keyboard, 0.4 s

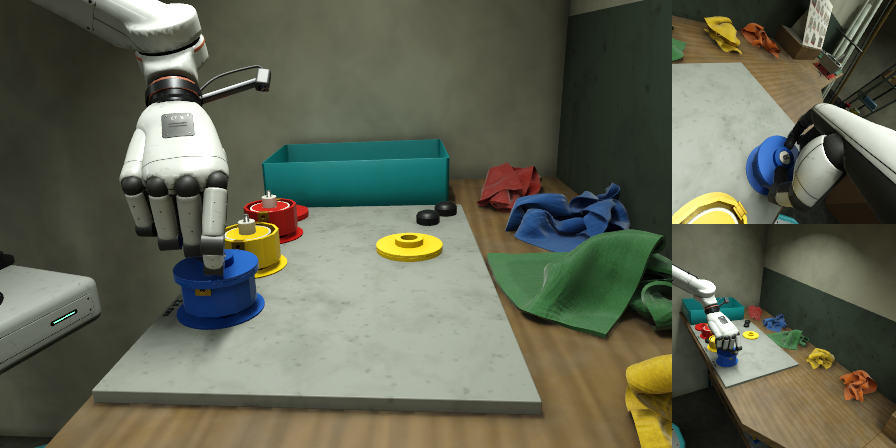R -155 227 569, 0 100 0, 24 0 -97, 21, tips 24 37 154, 25 94 155, 9 64 89, -15 61 79, -31 59 72. Base. Camera 1095, -2 30 95, 100 5 0

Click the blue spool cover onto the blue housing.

> a1 f14 w1 x15
